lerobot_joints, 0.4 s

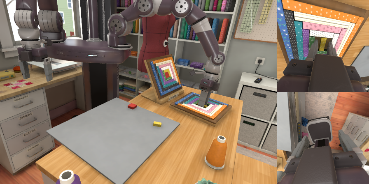R joints -18 2 45 107 0 27 18, 332 -104 861, 0 0 -100, 0 -100 0, 94. L joints 80 55 22 68 12 40 -34, 158 630 741, 13 -9 -99, 82 -55 16, 31. Torso joints 639. Base. Camera 967 407 1130, -90 -11 -41, -15 99 5
{"right_j1.pos": -17.8, "right_j2.pos": 2.4, "right_j3.pos": 44.6, "right_j4.pos": 106.6, "right_j5.pos": 0.1, "right_j6.pos": 26.9, "right_j7.pos": 17.7, "right_grip.pos": 100, "left_j1.pos": 80.3, "left_j2.pos": 54.9, "left_j3.pos": 22.4, "left_j4.pos": 68.1, "left_j5.pos": 12.0, "left_j6.pos": 39.7, "left_j7.pos": -33.9, "left_grip.pos": 33, "t1.pos": 638.9, "forward.pos": 0.0, "left.pos": 0.0, "turn_left.pos": 0.0}

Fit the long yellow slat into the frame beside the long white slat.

{"right_j1.pos": -17.7, "right_j2.pos": 2.5, "right_j3.pos": 44.6, "right_j4.pos": 106.6, "right_j5.pos": 0.1, "right_j6.pos": 26.9, "right_j7.pos": 17.7, "right_grip.pos": 100, "left_j1.pos": 81.1, "left_j2.pos": 55.5, "left_j3.pos": 22.3, "left_j4.pos": 67.4, "left_j5.pos": 18.1, "left_j6.pos": 42.7, "left_j7.pos": -39.3, "left_grip.pos": 33, "t1.pos": 638.9, "forward.pos": 0.1, "left.pos": 0.0, "turn_left.pos": 0.0}
